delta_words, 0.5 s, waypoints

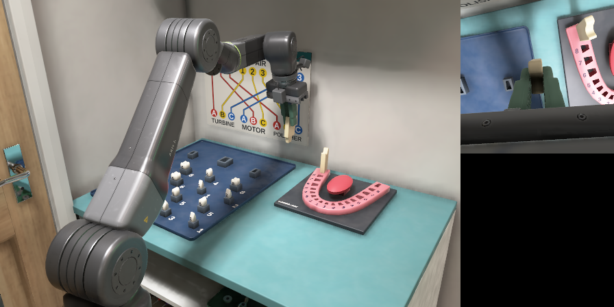R 159 410 1178, 14 98 15, 73 0 -68, 13. Base. Camera 595, -1 40 92, 100 4 0

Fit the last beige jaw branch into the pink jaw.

R right 178 down 10 near 98 cw 3 close 13 B500500500
